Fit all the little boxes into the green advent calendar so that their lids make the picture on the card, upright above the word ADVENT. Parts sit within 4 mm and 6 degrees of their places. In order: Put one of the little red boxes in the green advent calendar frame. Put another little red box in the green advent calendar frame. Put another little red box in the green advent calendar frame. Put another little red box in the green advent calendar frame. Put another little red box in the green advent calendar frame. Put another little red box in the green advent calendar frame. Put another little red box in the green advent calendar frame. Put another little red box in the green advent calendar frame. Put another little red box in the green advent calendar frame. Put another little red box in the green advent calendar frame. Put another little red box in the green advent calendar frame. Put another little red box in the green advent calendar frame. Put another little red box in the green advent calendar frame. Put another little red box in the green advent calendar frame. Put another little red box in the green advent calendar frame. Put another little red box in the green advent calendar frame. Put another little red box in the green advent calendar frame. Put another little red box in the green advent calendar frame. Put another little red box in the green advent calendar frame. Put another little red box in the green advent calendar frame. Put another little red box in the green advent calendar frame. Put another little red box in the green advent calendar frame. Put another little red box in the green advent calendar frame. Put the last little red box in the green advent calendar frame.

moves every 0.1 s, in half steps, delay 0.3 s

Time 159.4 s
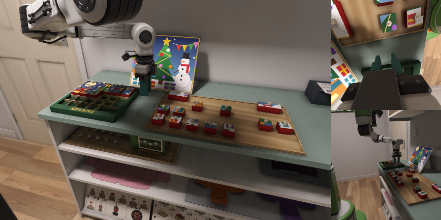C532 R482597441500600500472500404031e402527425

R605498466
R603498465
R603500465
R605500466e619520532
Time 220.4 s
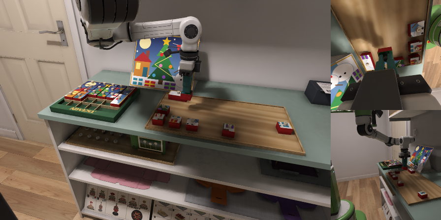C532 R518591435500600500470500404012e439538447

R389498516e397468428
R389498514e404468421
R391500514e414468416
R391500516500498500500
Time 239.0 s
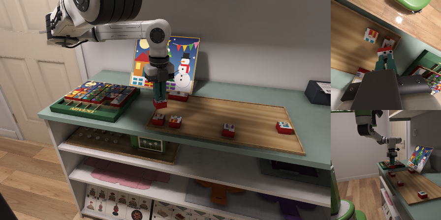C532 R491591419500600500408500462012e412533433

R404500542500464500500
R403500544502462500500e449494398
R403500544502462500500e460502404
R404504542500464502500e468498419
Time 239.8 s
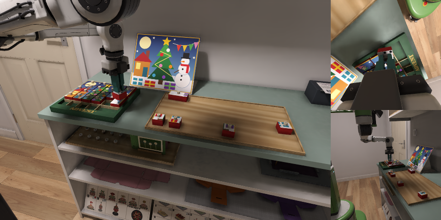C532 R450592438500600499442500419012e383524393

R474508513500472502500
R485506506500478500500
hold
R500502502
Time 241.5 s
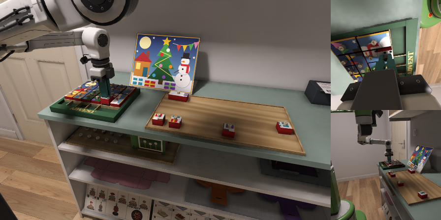C532 R436602444500600500472500404012e382529383

R500508500
hold
hold
hold
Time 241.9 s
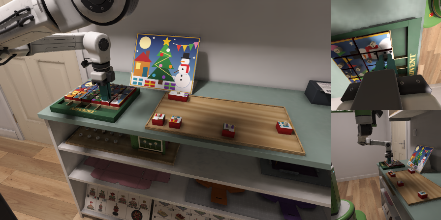C532 R436606444500600500472500404012e383531383

R500500498500500500510
R500500498500500500507
R500500500
hold
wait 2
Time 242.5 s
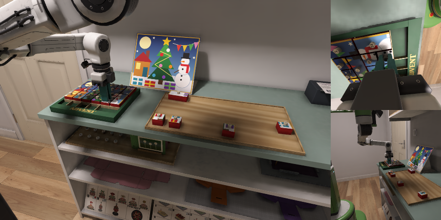C532 R436606444500600500472500404018e383532383

R500492500500502500511
R500478500500506500500
R508468497500512500500
R525466493500518500500
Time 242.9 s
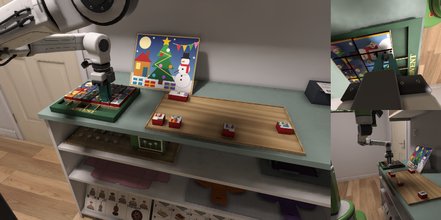C532 R436606444500600500472500404019e383532383

R546470488500522500500
R571480483500522500500
R590488478500524500500
R602496473500524500500
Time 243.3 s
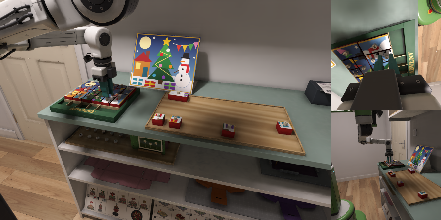C532 R440600443500600500462500407019e382528385

R609498472500524500500
R611500472498524500500
R611500472498524500500
R611500472500522500500
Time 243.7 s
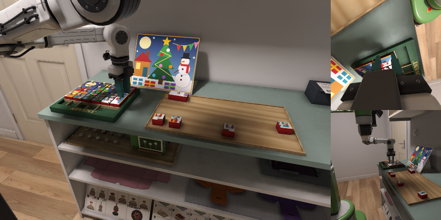C532 R459598438500600500447500415030e386530396

R611500472500522500500
R611500472500524500500
R611498472500524498500
R611498470500524498500
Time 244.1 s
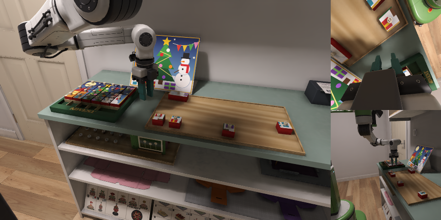C532 R483598432499600500433500426030e399537417

R609500472500524500500
R611500472500524500500
R611500472500522498500
R611500472500522498500
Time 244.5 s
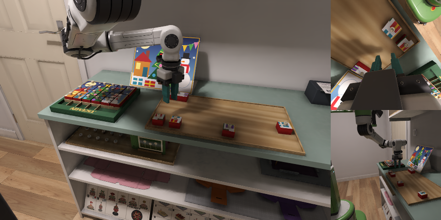C532 R507597426500600500421500439030e422544435

R611500472500524500500
R611498472500524500500
R609498472500524498500
R609500472500524498500
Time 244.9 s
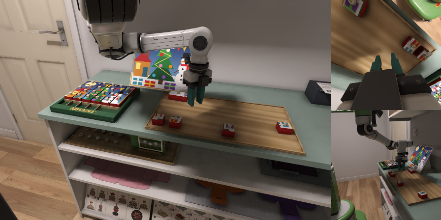C532 R531598420500600500411499454030e449547446

R611500472500524498500e617484499
R610498474500524498500
R610498474500522498500
R610500474500522498500
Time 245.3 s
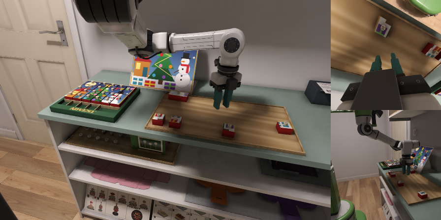C532 R554598413499600499405499470030e476547448

R610500474500524498500
R612502475500524498500
R608506476500524498500e594474458
R598508479500524498500
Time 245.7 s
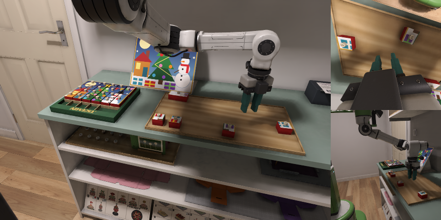C532 R578598407499600499401499487030e501543444

R581510484501524496500
R560512488501524496500
R541510495502520498500
R524508499502516498500
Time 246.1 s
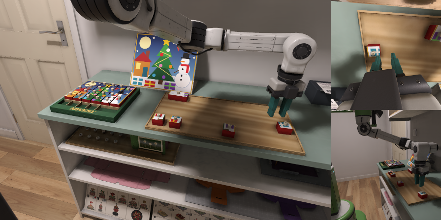C532 R599599401499600499400499505030e522538435

R512504500500510498500
R504502501
hold
hold
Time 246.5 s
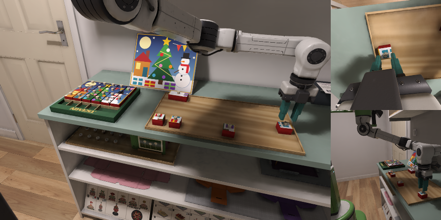C532 R607602400500600500402500519030e530537429

hold
hold
hold
R498500502
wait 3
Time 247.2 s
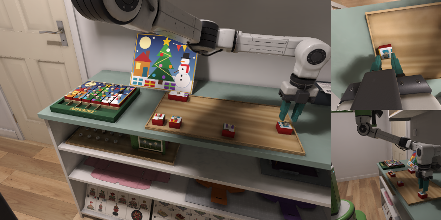C532 R607602400500600500402500519030e530537429

R500512498
R500526498
R500526498
R498516500500500500470
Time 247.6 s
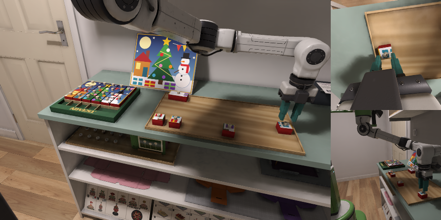C532 R607602400500600500402500519030e530537429

hold
R500502500
hold
hold
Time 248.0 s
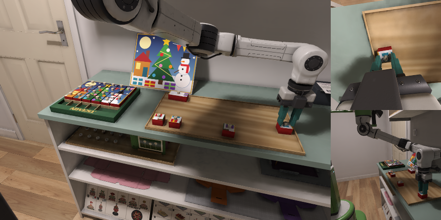C532 R607607400500600500402500519030e530540428

R500500500
hold
hold
hold
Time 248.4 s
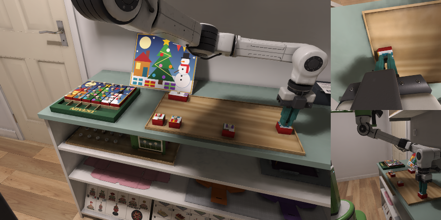C532 R607607400500600500402500519012e529540428

R500484500
R500466500
R500450500500494500500e504472513
R496446499500486502500
R483450504500476500500
R465460507500466500500
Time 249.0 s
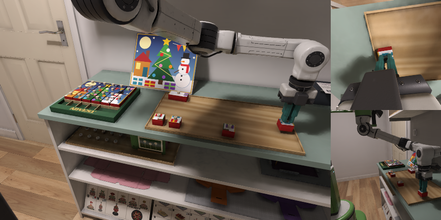C532 R607602400500600500402500519012e530538428

R442474512500462500500
R422486514500460502500
R403494519500460502500
R392498522500462502500e408526542
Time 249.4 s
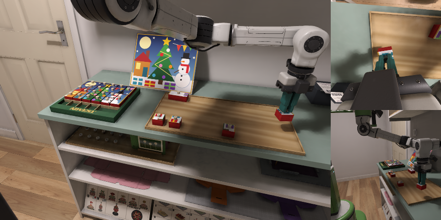C532 R602593401501600500400501499012e527535433

R388500522498462502500e402526537
R388502522498460502500e399524533
R388502522500460502500e399502535
R388500522500462502500e397496531
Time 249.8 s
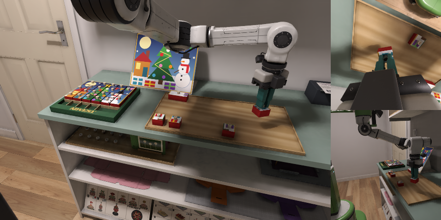C532 R581591405501600500405501470012e510540442

R388500522500462502500e392502520
R388502523500460502500e388490520
R390500524500460502500e385486513
R388500523500460502500e379498498
